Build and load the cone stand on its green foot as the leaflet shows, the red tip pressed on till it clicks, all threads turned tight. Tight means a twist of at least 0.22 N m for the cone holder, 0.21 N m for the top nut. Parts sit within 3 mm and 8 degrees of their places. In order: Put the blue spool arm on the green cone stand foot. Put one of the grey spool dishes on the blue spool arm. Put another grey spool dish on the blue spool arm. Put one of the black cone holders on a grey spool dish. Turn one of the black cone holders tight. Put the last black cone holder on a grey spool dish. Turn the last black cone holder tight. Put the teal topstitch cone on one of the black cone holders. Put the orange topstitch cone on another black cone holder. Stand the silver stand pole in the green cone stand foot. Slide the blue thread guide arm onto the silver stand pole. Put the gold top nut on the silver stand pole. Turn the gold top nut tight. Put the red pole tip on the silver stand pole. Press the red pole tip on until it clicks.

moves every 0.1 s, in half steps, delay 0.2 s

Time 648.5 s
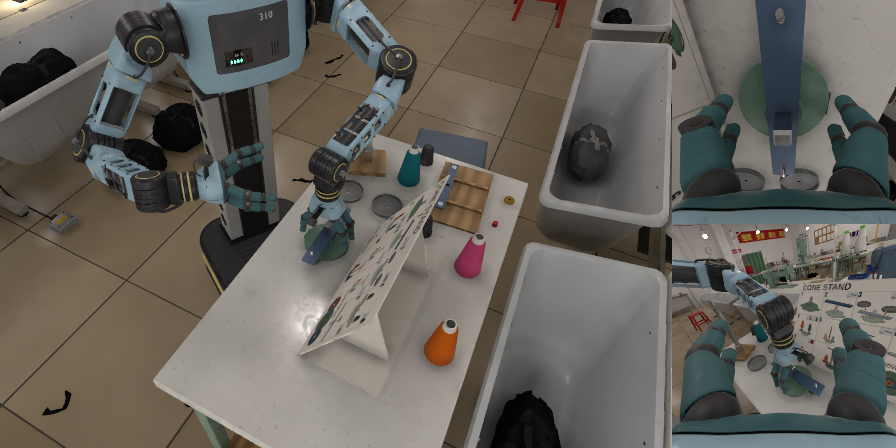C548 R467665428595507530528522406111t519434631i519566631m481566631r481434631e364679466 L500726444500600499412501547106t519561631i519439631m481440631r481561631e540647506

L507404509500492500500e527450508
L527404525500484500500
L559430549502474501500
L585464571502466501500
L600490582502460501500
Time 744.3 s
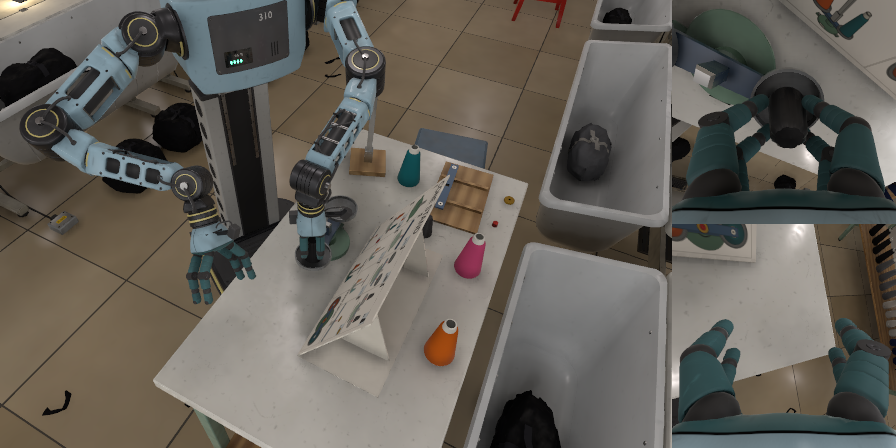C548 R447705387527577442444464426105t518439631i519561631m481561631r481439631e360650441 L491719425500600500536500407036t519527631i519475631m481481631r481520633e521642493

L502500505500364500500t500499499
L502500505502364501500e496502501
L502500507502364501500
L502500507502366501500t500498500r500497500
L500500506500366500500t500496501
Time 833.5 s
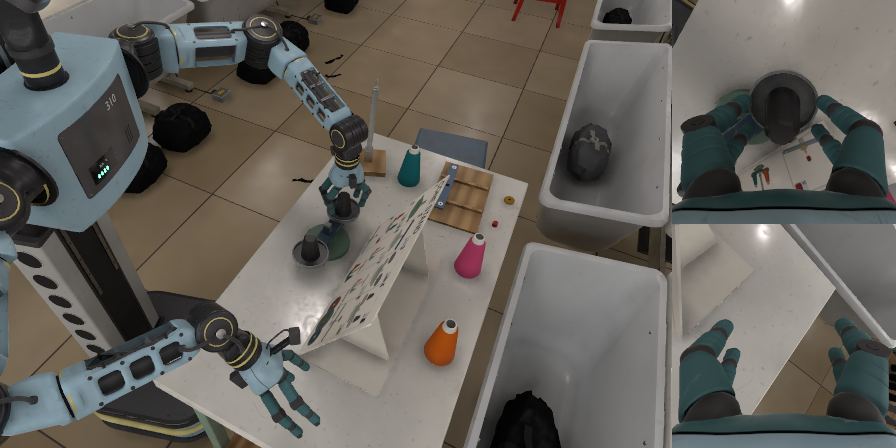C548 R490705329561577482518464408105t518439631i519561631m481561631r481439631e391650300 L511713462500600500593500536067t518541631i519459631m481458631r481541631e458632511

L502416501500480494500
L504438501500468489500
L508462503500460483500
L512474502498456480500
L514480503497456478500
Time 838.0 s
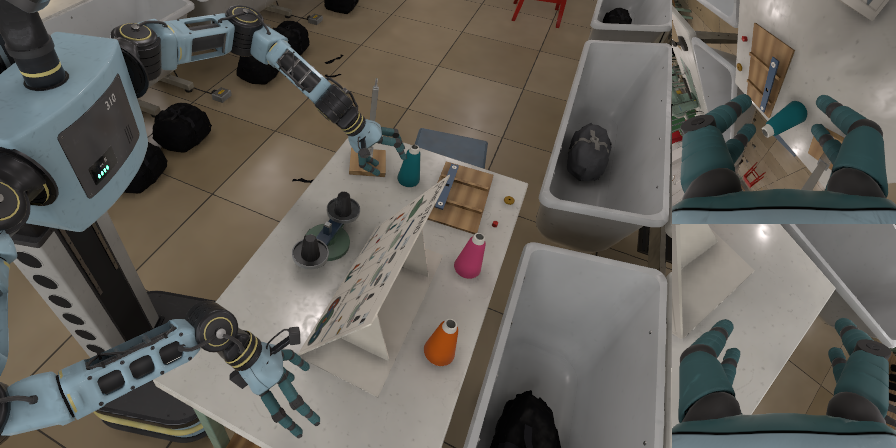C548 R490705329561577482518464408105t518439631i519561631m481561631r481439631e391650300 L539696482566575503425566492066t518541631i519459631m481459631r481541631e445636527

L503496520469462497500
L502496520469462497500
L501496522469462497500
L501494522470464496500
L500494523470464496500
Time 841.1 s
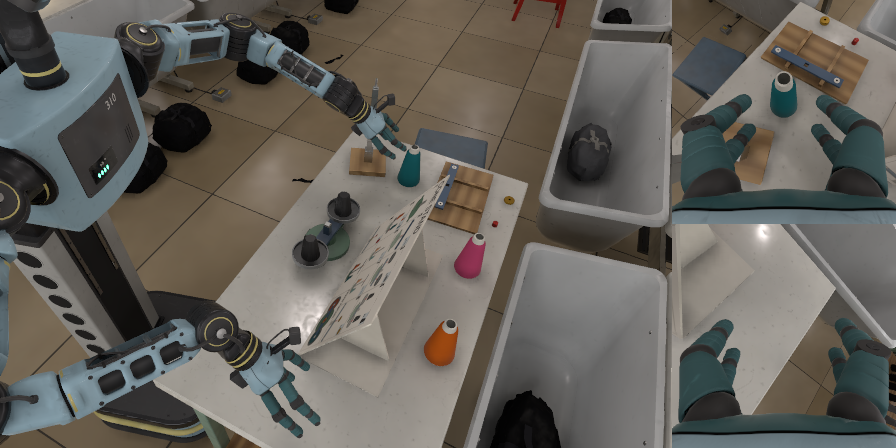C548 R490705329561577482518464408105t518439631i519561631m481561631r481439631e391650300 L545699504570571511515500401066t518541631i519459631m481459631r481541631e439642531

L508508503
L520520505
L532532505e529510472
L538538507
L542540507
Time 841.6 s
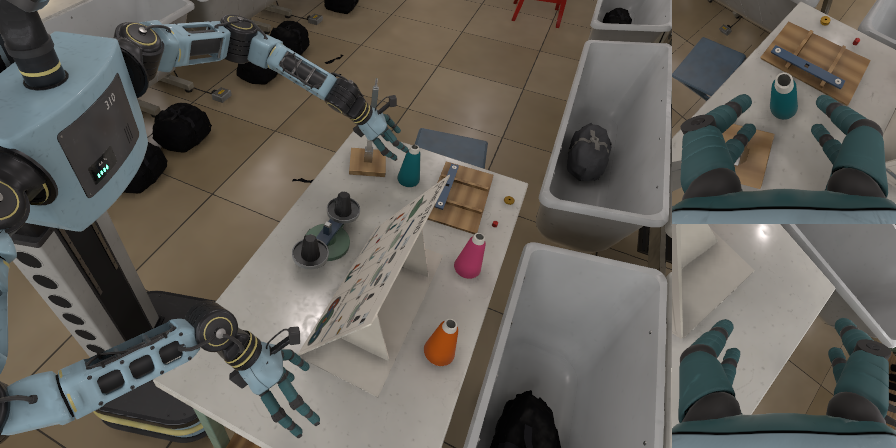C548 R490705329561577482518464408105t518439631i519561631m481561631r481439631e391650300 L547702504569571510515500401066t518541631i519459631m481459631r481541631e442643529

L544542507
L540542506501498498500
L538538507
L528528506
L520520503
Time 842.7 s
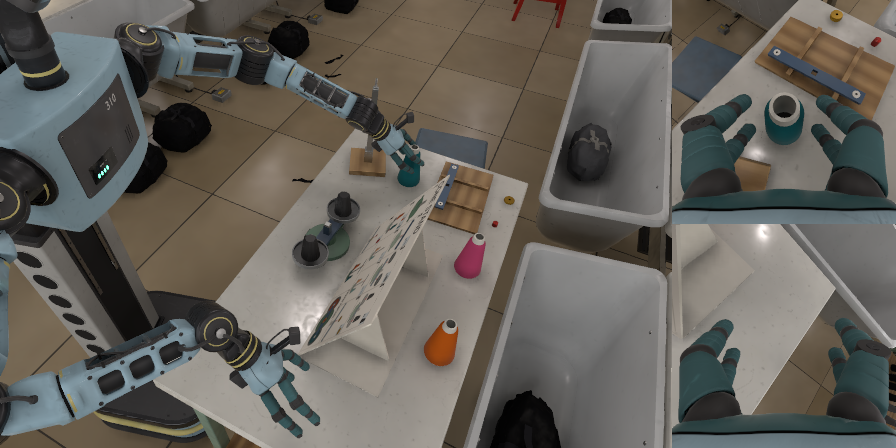C548 R490705329561577482518464408105t518439631i519561631m481561631r481439631e391650300 L560714506570571511516500401066t518541631i519459631m481459631r481541631e451649516

Li500505500r500495500
Lt500495500i500505500m500505500r500495500
Lt500495500i500505500m500505500r500495500
Lt500495500i500505500m500505500r500495500
Lt500495500i500505500m500505500r500495500
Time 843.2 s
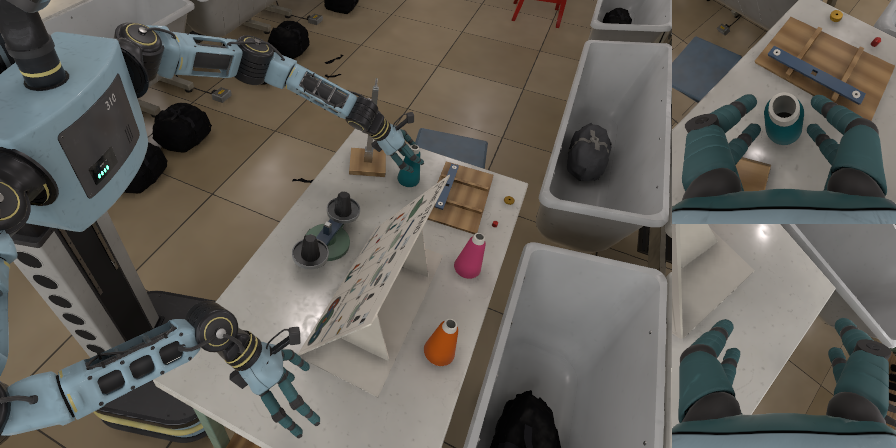C548 R490705329561577482518464408105t518439631i519561631m481561631r481439631e391650300 L560714506570571511516500401052t518534631i519465631m481466631r481534631e451649516

Lt500495500i500505500m500505500r500495500
Lt500495500i500505500m500505500r500495500
Lt500494500i500505500m500505500r500495500
Lt500494500i500505500m500504500r500495500
Lt500494500i500505500m500499500r500500499
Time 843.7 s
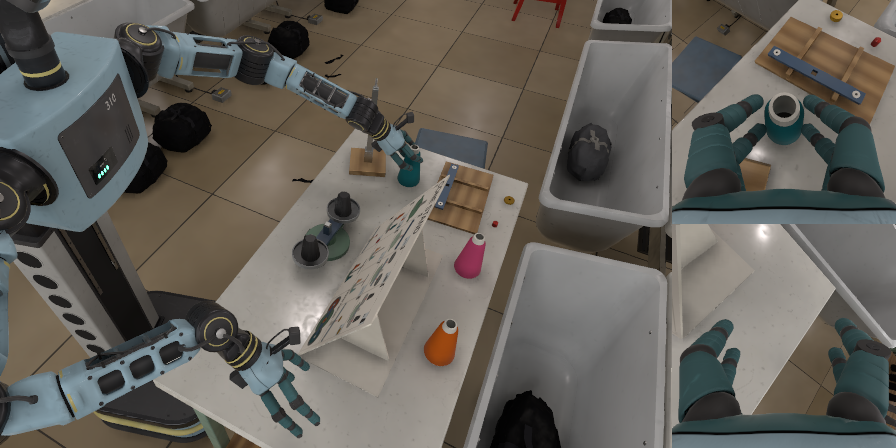C548 R490705329561577482518464408105t518439631i519561631m481561631r481439631e391650300 L560714506570571511516500401036t518525631i519473631m481473631r481528631e451649516

Lt500499500i500505500r500501500
Lt500498500i500501500m500501500r500499500
Lt500493498i500508498m500509498r500491498
Lt500488496i500515495m500517496r500483496
Lt500485495i500520493m500521494r500479494
Li500520493
L497492501
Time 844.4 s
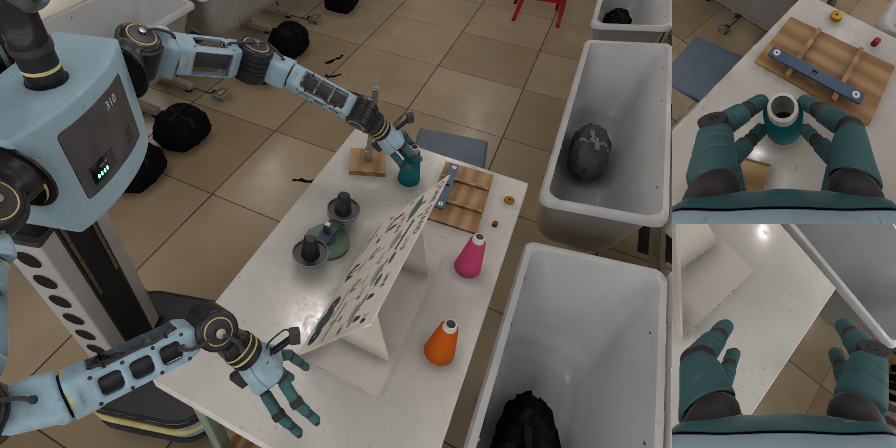C548 R490705329561577482518464408105t518439631i519561631m481561631r481439631e391650300 L560714506570571511516500401028t519521631i519477631m481473631r481526631e451649516

L499480502
L500460500t500488496
L498440499
L496440499
L496458501
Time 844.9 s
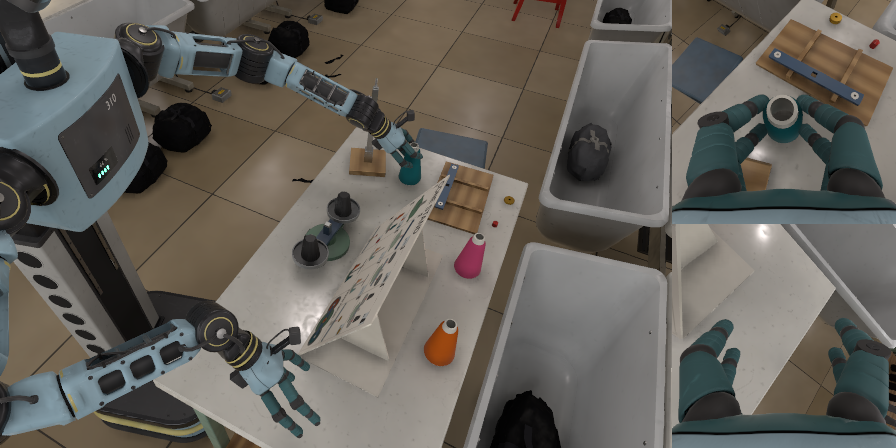C548 R490705329561577482518464408105t518439631i519561631m481561631r481439631e391650300 L560711506570571511516500401027t519520631i519477631m481474631r481525631e450647518

hold
hold
hold
hold
L488482487499508502500
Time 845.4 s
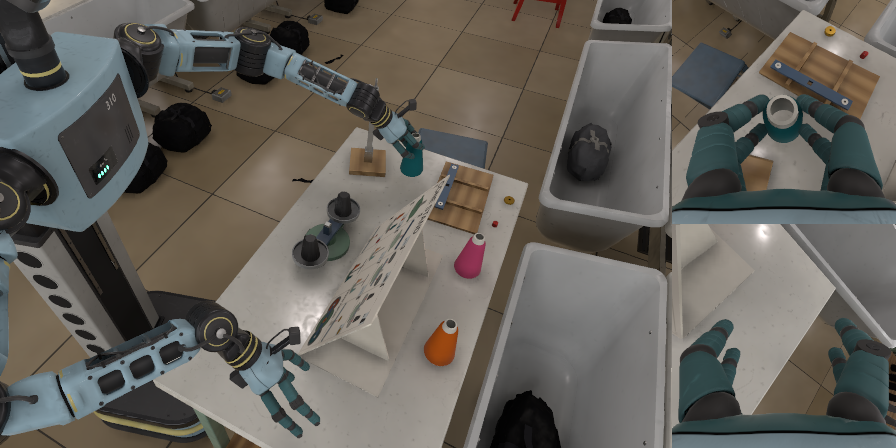C548 R490705329561577482518464408105t518439631i519561631m481561631r481439631e391650300 L560704506570571511516500401027t519520631i519477631m481474631r481525631e449645520

L475464474501514504500
L459442454502520507500
L445432440502522507500e476466538
L433426425502522507500e474464537
L426428416500524506500e475466534
L420436410500526506500
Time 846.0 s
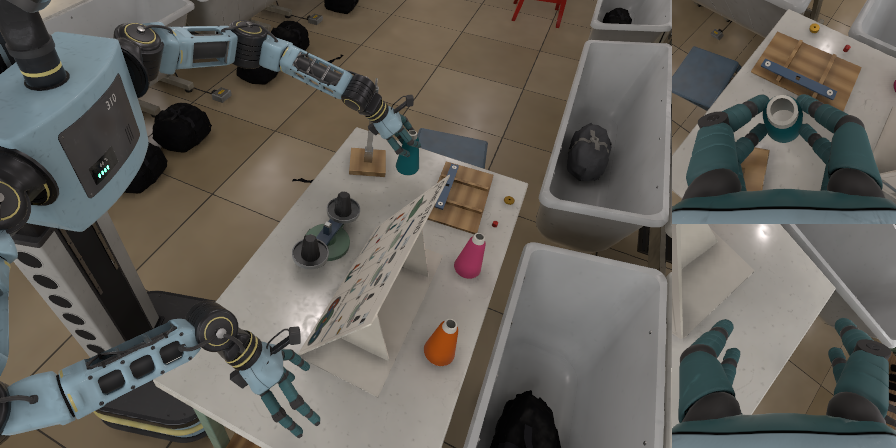C548 R490705329561577482518464408105t518439631i519561631m481561631r481439631e391650300 L552694497568573503503502400026t519520631i519477631m481474631r481525631e445640526

L417446405500528506500
L416454402502528507500
L414464401502530507500
L413472399500530506500
L411478398498530506500
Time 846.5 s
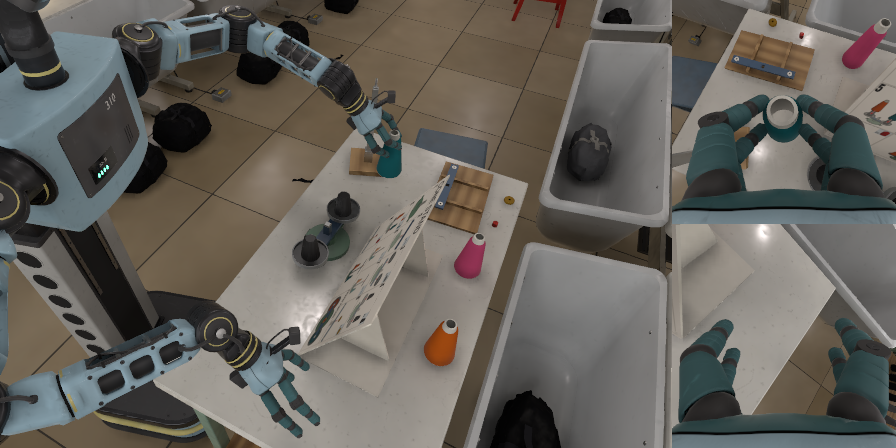C548 R490705329561577482518464408105t518439631i519561631m481561631r481439631e391650300 L535683477565576492484503401026t519520631i519478631m481474631r481525631e441636531

L411482398499532504500
L411484398499532502500e506496496
L411486398499532502500e512496491
L411486398497532501500e515496488
L409486398497530501500
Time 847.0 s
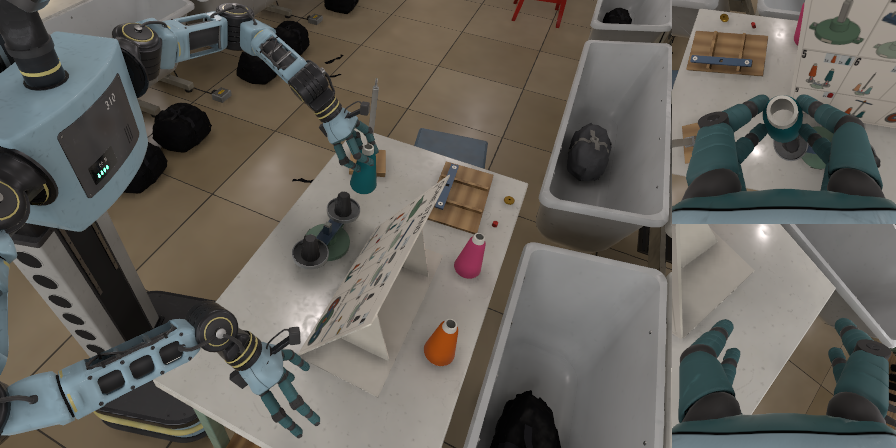C548 R490705329561577482518464408105t518439631i519561631m481561631r481439631e391650300 L519679459560577479465502406026t519520631i519478631m481474631r481525631e440635532

L409484398498530499500
L409484398497530497500
L412486401497530497500
L423506413497530497500i501518494m501521494r501481494
L436528429497528497500
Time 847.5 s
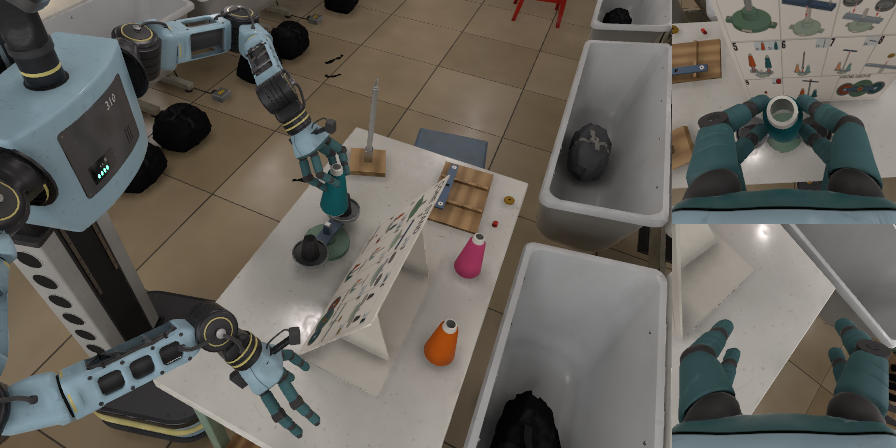C548 R490705329561577482518464408105t518439631i519561631m481561631r481439631e391650300 L500677437555576466446502416026t519520631i519478631m481474631r481525631e445636527

L459548456497520497500
L478554477e503518492
L489540494e499512497
L496522501500502500500
hold
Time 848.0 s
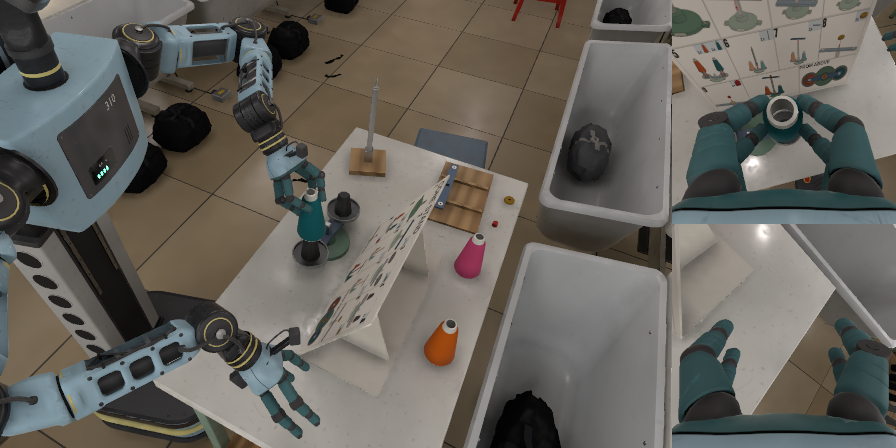C548 R490705329561577482518464408105t518439631i519561631m481561631r481439631e391650300 L490685425551574457434502425026t519520631i519478631m481474631r481525631e447641524

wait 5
L499498502
hold
Lt499489496i501518494m501521493r501481494
hold
hold
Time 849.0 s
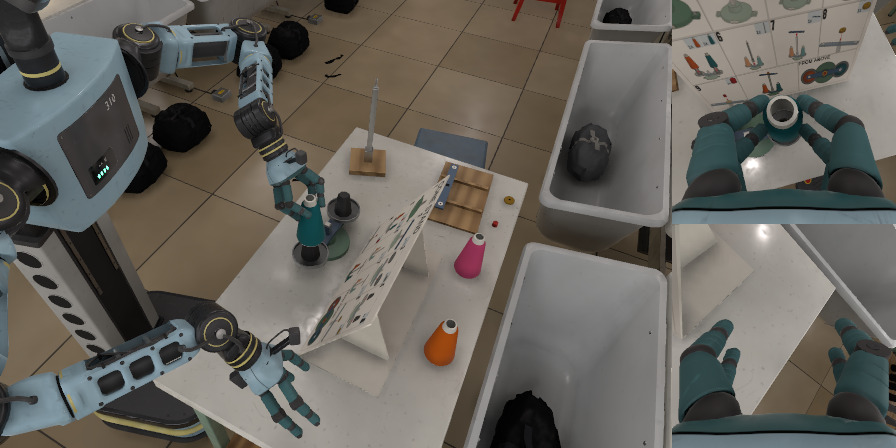C548 R490705329561577482518464408105t518439631i519561631m481561631r481439631e391650300 L490685425551574457434502425026t519520631i519478631m481474631r481525631e447641524

L494500504
L492500506501500503500
hold
hold
hold
hold
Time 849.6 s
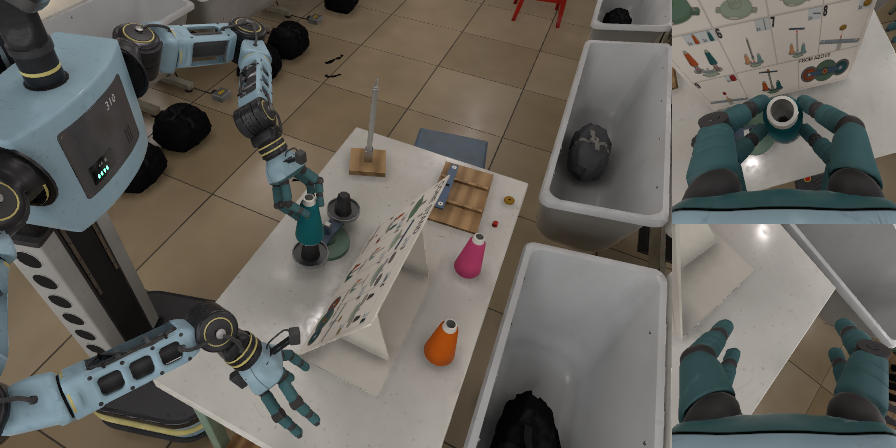C548 R490705329561577482518464408105t518439631i519561631m481561631r481439631e391650300 L489686426550575457434501425026t518520631i519478631m481474631r481525631e447641525

L499502497
L501504496
L501510498
L500514500
L497524501
L497534501
L497544501
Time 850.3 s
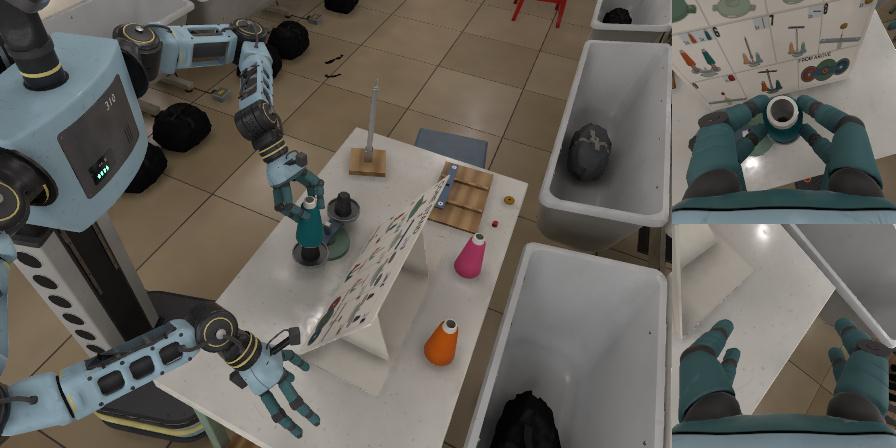C548 R490705329561577482518464408105t518439631i519561631m481561631r481439631e391650300 L490688425550575457434501425026t518520631i519478631m481474631r481525631e447642524

L497550501
L497550501
L497544501
L497534501
L497524501
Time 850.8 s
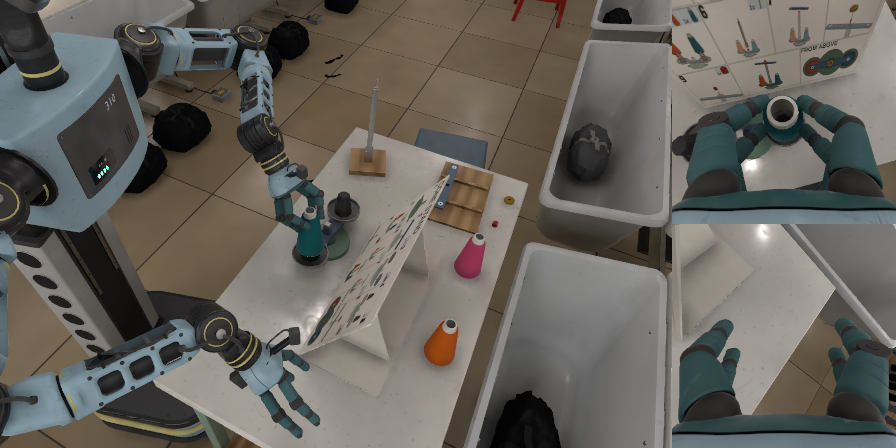C548 R490705329561577482518464408105t518439631i519561631m481561631r481439631e391650300 L490697425550575457434501425026t518520631i519478631m481474631r481525631e446647523

L497514501
hold
hold
hold
L497500501
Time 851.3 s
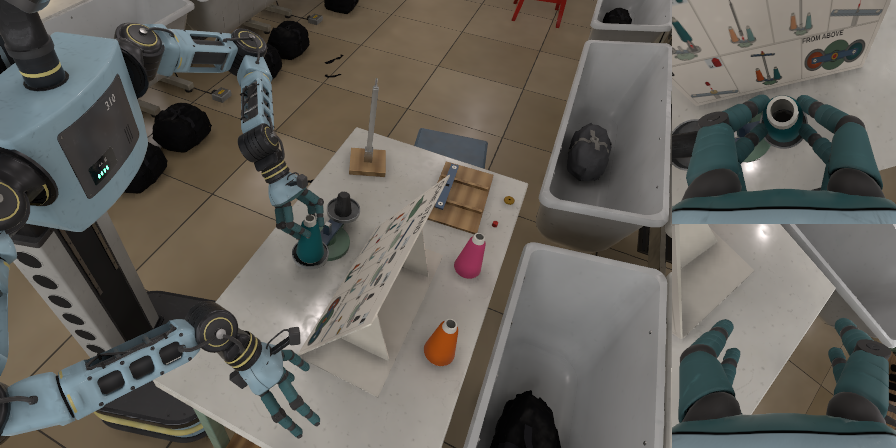C548 R490705329561577482518464408105t518439631i519561631m481561631r481439631e391650300 L490702425550575457434501425026t518520631i519478631m481474631r481525631e445648523

Lt500489497i501518494m501521493r501481494
L497504503i501518494m501521493r501481494
L497506501i501518494m501521493r501481494
L499504502i501518494m501521493r501480494
L500502500i501518494m501521493r501480494
L503500499i501518494m501521493r501480494
Li501518494m501521493r501480493
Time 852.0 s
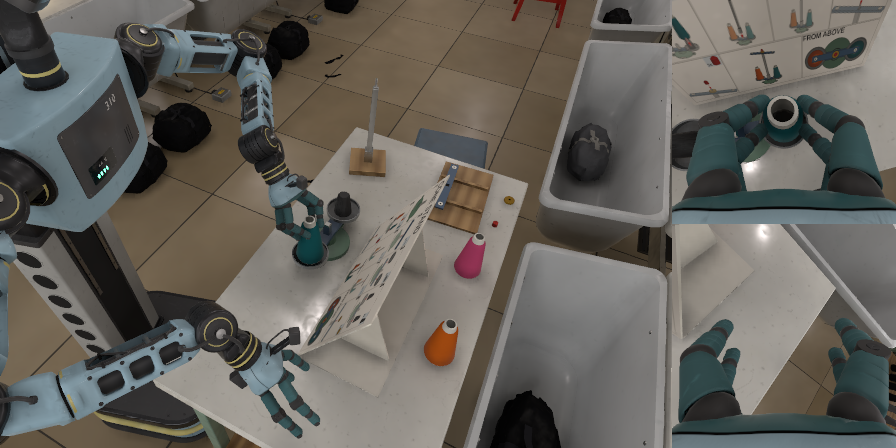C548 R490705329561577482518464408105t518439631i519561631m481561631r481439631e391650300 L490703425550575457434501425026t519520631i519478631m481474631r481525631e445649523

Li501517494m501521493r501480493
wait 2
Lt500491498i501513496m501516496r501485496
Lt500497499i500504499m500505499r500495499
Lt500501500i500499500m500499500r500501500
Lt500503500i500497500m500497500r500503500
Lt500505500i500495500m500495500r500505500
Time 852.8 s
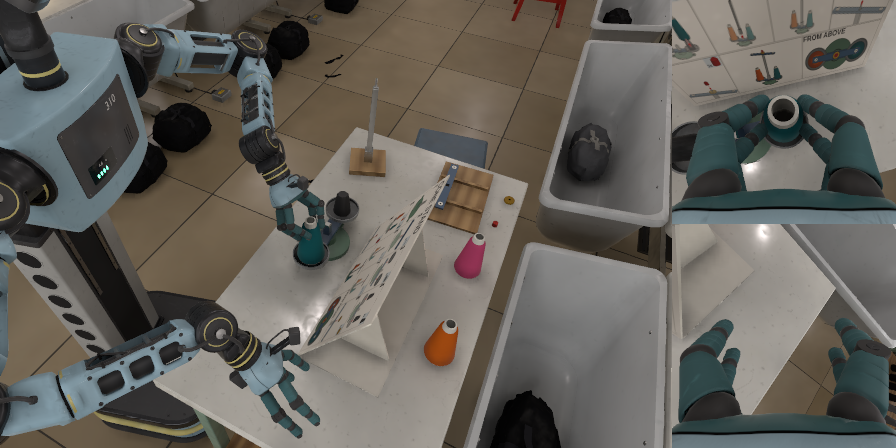C548 R490705329561577482518464408105t518439631i519561631m481561631r481439631e391650300 L490703425550575457434501425029t519522631i519477631m481473631r481527631e446649522

Lt500519500i500483500m500483500r500517500
Li500483500m500485500
Li500488500m500492500r500509500
Lt500504500
Lr500499500
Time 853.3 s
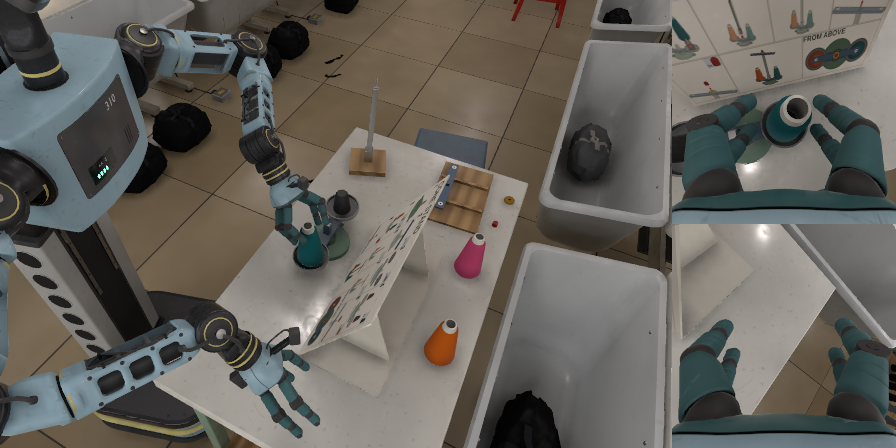C548 R490705329561577482518464408105t518439631i519561631m481561631r481439631e391650300 L490703425550575457434501425064t519541631i519460631m481459631r481542631e446649522

hold
L499498502
L497494503t500499500
L488480511e496486511
L474464520e489474524
L458440536
L450422546
L458408551503498499500
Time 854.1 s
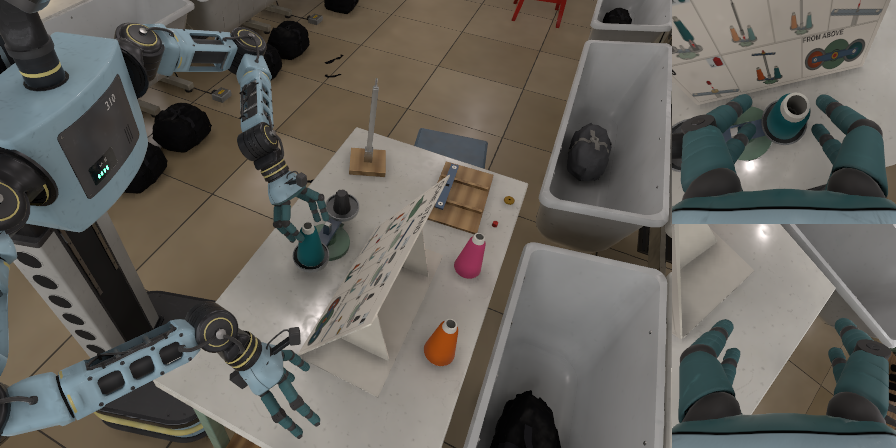C548 R490705329561577482518464408105t518439631i519561631m481561631r481439631e391650300 L487698428550575457434501425066t519541631i519459631m481459631r481541631e444645526

L481408553507494498500
L529426549511490498500
L578446545514488496500
L610462543516486497500
L619468549516486497500e525482483
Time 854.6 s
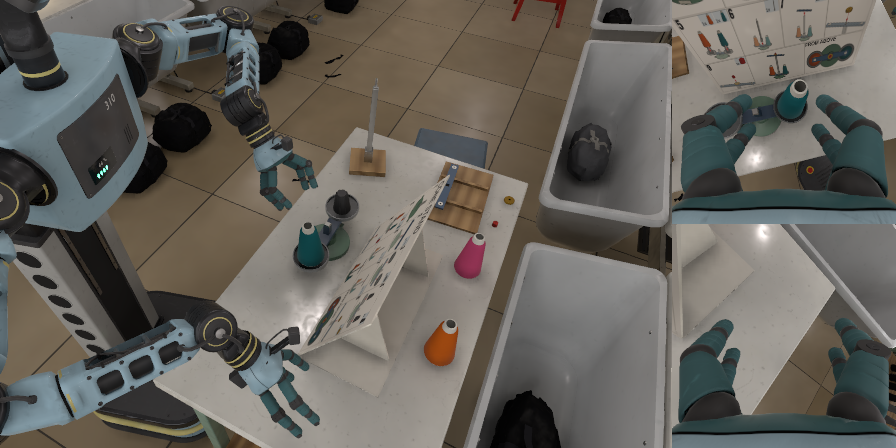C548 R490705329561577482518464408105t518439631i519561631m481561631r481439631e391650300 L487682438553576463437506422066t519541631i519459631m481459631r481541631e439637533

L613468557517484495500e522480485
L607464568515484493500
L600460578515484493500
L594458587516484491500
L585456594518484492500
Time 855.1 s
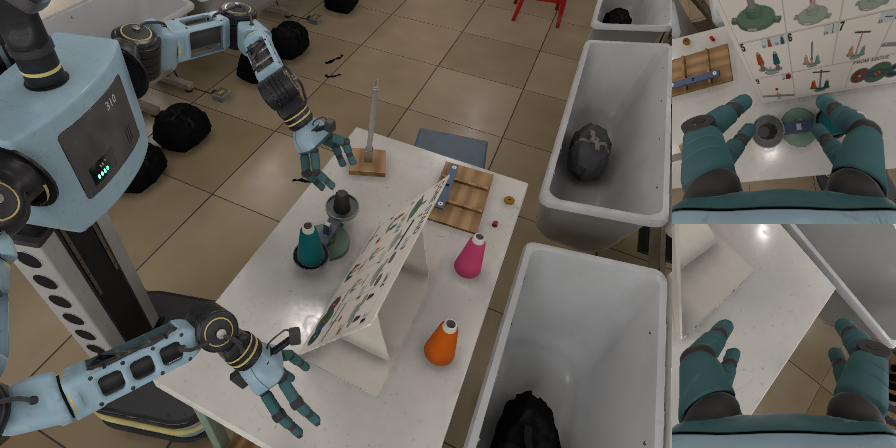C548 R490705329561577482518464408105t518439631i519561631m481561631r481439631e391650300 L511675451558578478446517418066t519541631i519459631m481459631r481541631e442633530

L580456598518484492500
L571456604516484491500
L563456609516484491500
L550458611513486492500e485484514
L538462607513486492500e481480517
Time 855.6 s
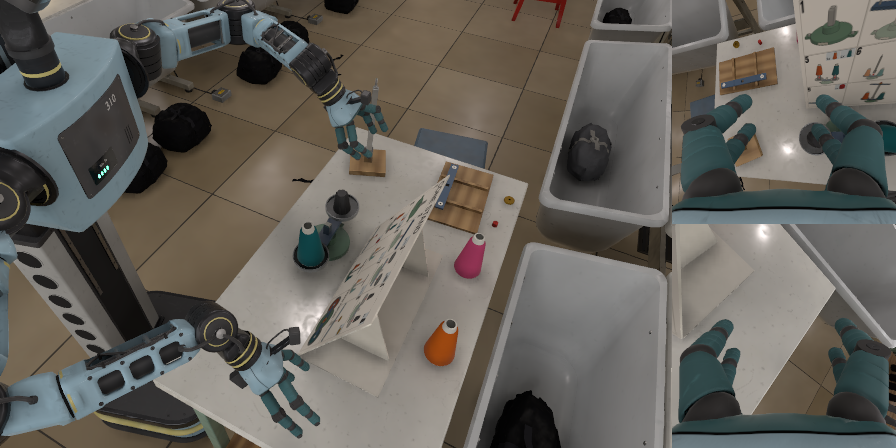C548 R490705329561577482518464408105t518439631i519561631m481561631r481439631e391650300 L527667469563577492455528415066t519541631i519459631m481459631r481541631e441631532

L525470592512488491500e483488513
L515476571511488493500e485492512
L507486545
hold
hold
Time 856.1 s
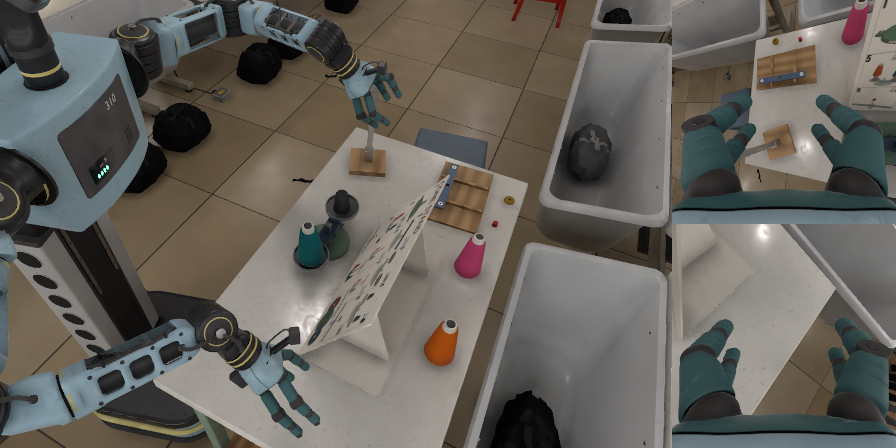C548 R490705329561577482518464408105t518439631i519561631m481561631r481439631e391650300 L534660490567574505465537414066t519541631i519459631m481459631r481541631e438628535

L497498501501500498500
hold
hold
hold
hold
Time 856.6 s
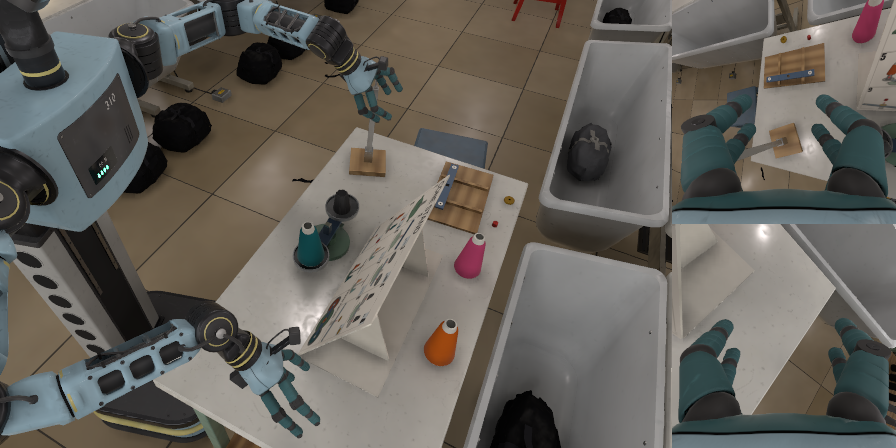C548 R490705329561577482518464408105t518439631i519561631m481561631r481439631e391650300 L535660491568573505465538414066t519541631i519459631m481459631r481541631e437628535

hold
L497498497
hold
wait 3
B500498501
B498491502
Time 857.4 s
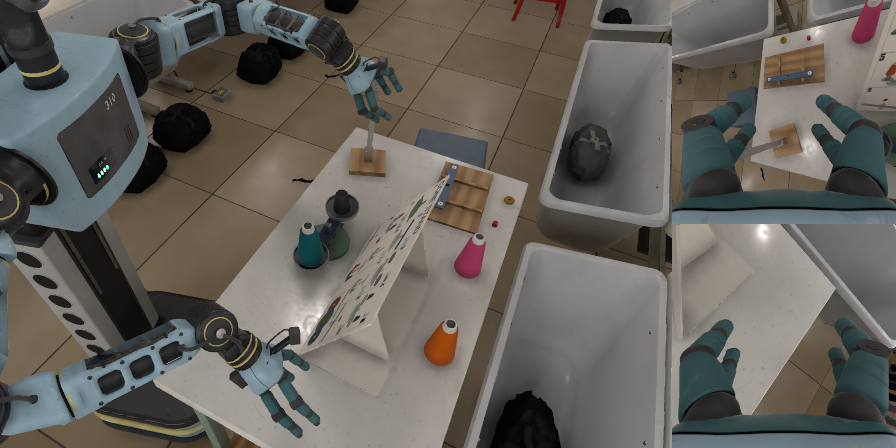C548 R490705329561577482518464408105t518439631i519561631m481561631r481439631e391650300 L534660490568573505465538414066t519541631i519459631m481459631r481541631e437628535

B496481505
L496496494 B493470508
B491460511
B490452513
B489444515
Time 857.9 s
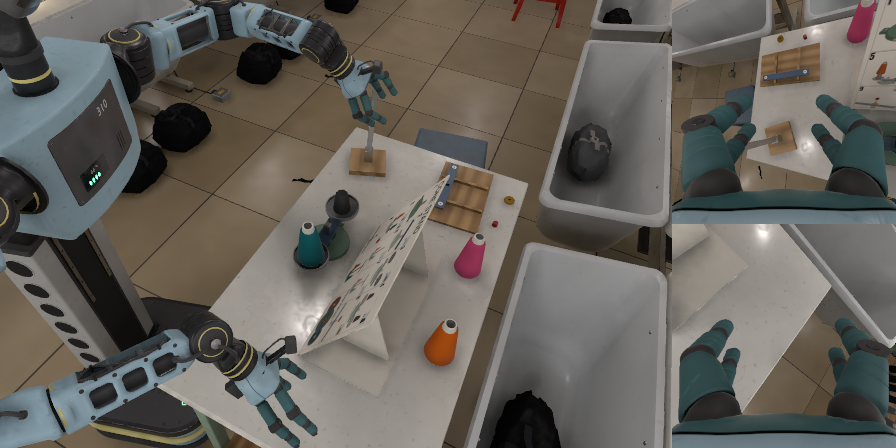C548 R487705321561577483520464409105t518439631i519561631m481561631r481439631e389650290 L529660484568573507467538413066t519541631i519459631m481459631r481541631e431628526

B487438517
B486434519
B486431519
B485427517
B482424516
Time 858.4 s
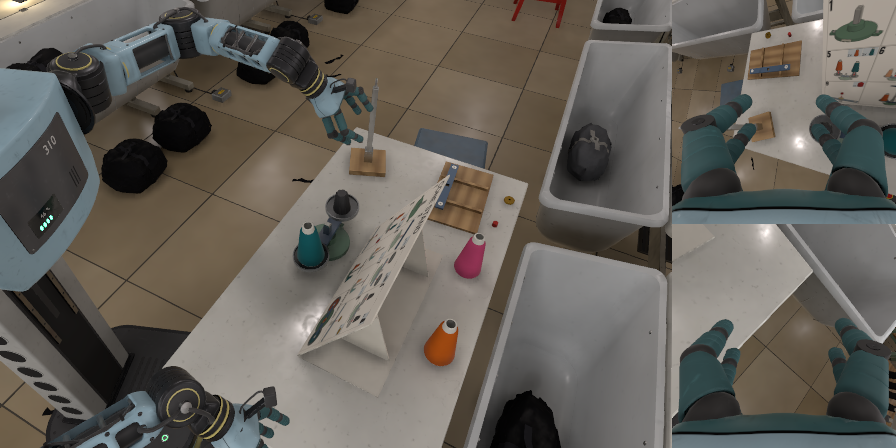C548 R479703295564576488525464410105t518439631i519561631m481561631r481439631e388650263 L508656460568572512474539412066t519541631i519459631m481459631r481541631e413628500

B485430519
B488437520
B489444518
B490450515
B491457512
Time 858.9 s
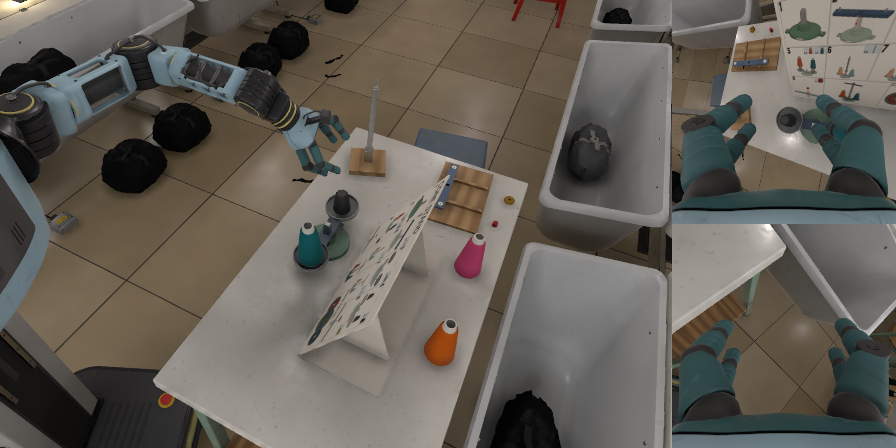C548 R478705274563577491531464412105t518439631i519561631m481561631r481439631e384650231 L499661440566574515478538410066t519541631i519459631m481459631r481541631e395628469

B493465510
B495475507
B497485504
B500494503
B505494506
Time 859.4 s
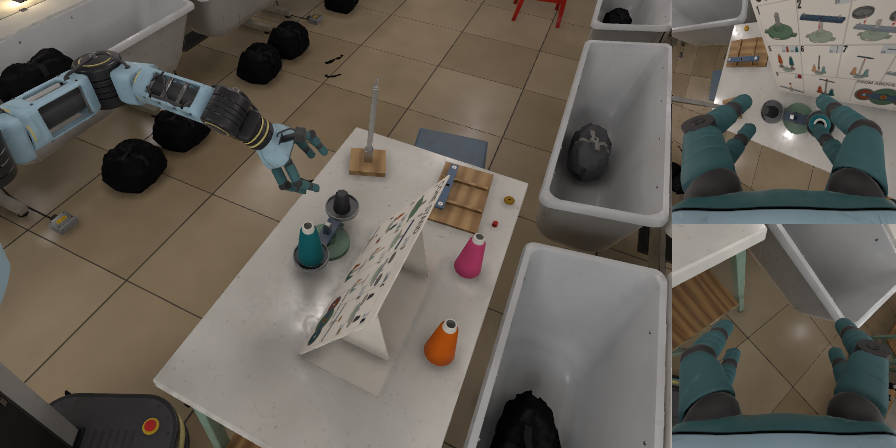C548 R476705261563577493534464413105t518439631i519561631m481561631r481439631e384650215 L491660427566573518481538410066t519541631i519459631m481459631r481541631e387628454

B511487514
B518478523
B524470531
B531463538
B536457545
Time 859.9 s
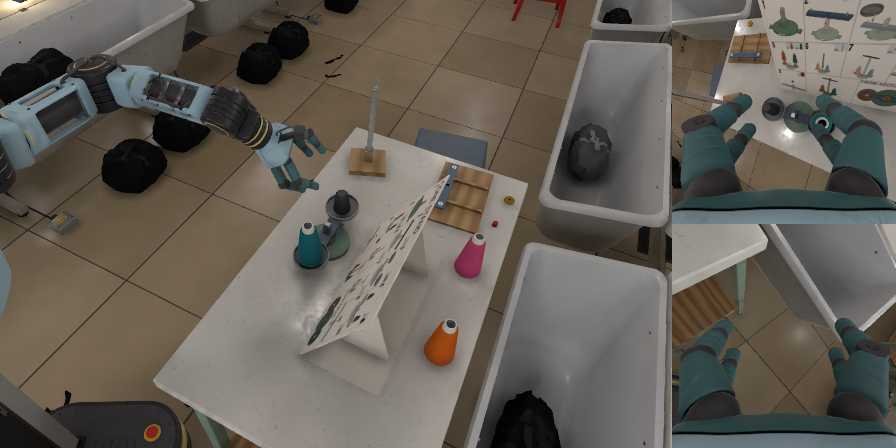C548 R489705261564577497540464416105t518439631i519561631m481561631r481439631e397650210 L492660429564573522488538408066t519541631i519459631m481459631r481541631e387628449

B540453550
B543450554
B546447556
B547446558
B547446558
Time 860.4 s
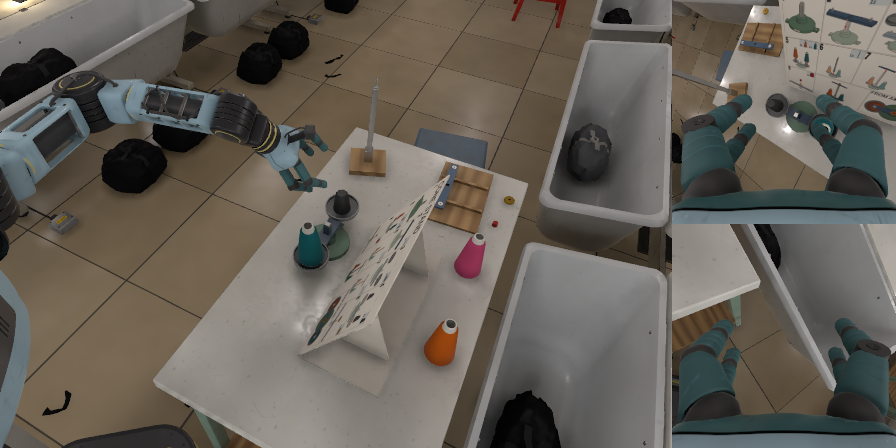C548 R518705265563577508553464424105t518439631i519561631m481561631r481439631e440650199 L494660431560573532503538408066t519541631i519459631m481459631r481541631e387628432

B546447557
B544450553
B540454549
B535459544
B529464538
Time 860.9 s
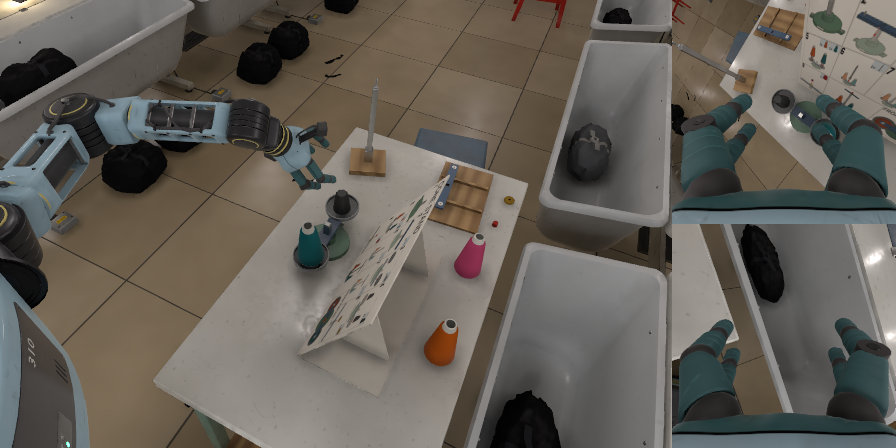C548 R555705277560577521568464436105t518439631i519561631m481561631r481439631e488650196 L497660433552573544523538410066t519541631i519459631m481459631r481541631e391628414

B524471530
B517479522
B510487513
hold
hold
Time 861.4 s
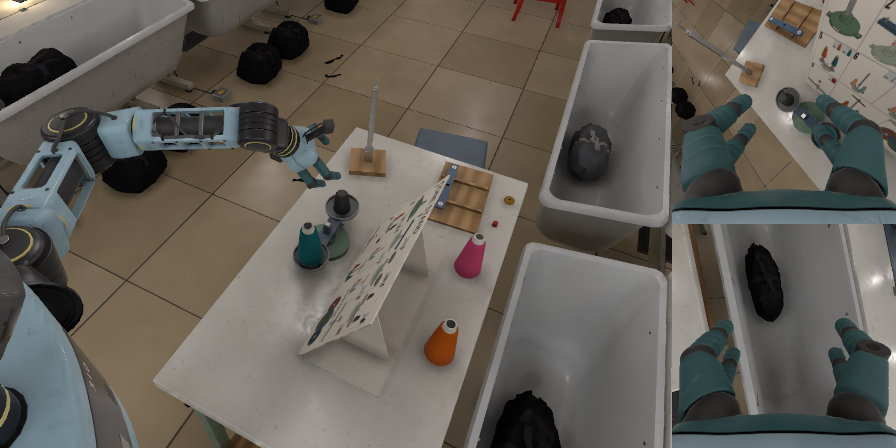C548 R569705284558577526574464443105t518439631i519561631m481561631r481439631e513650197 L497660435548573549530538413066t519541631i519459631m481459631r481541631e394628405

hold
hold
hold
hold
hold
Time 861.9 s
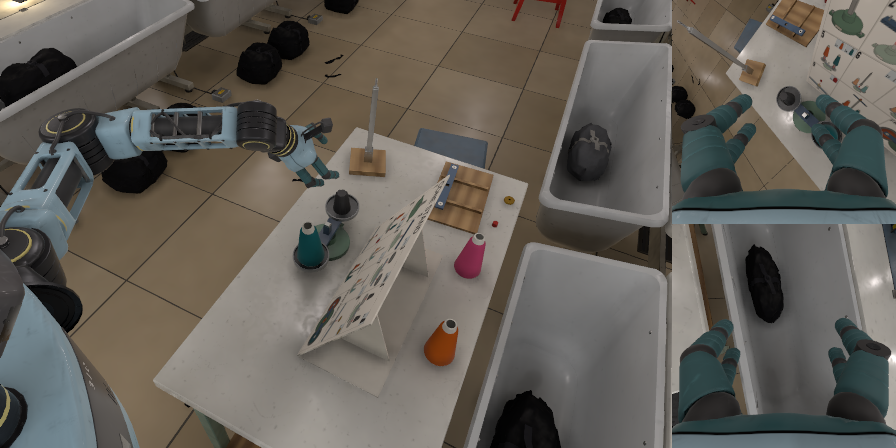C548 R568705284558577526573464442105t518439631i519561631m481561631r481439631e513650197 L497660435548573548530538413066t519541631i519459631m481459631r481541631e394628405

hold
hold
hold
hold
R493496519506500502500t500509500i500492500m500492500r500508500
R486492544509498503500t500512500i500488500m500488500r500511500
